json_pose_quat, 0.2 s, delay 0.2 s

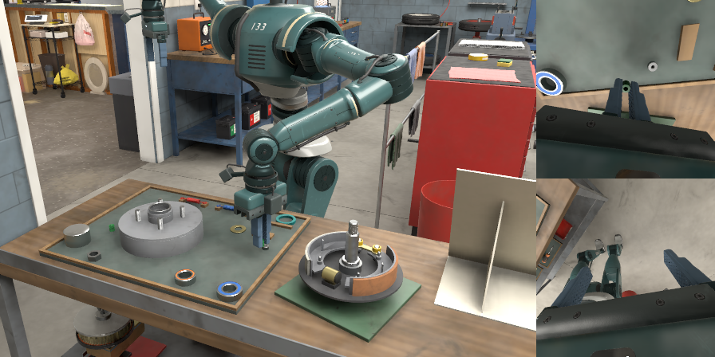R 302 -287 1188, 0 0 -100, 0 -100 0, 110. L 359 480 921, 0 1 -100, -97 -26 0, 11. Base. Camera 810 1270 1444, -47 -79 -39, -86 51 0
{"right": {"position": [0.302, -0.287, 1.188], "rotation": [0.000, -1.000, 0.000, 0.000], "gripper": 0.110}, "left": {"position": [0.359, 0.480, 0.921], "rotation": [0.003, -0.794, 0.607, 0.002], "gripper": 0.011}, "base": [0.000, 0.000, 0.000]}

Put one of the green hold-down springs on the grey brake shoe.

{"right": {"position": [0.302, -0.286, 1.188]}, "left": {"position": [0.319, 0.539, 0.964], "rotation": [0.001, -0.804, 0.595, -0.002], "gripper": 0.000}}
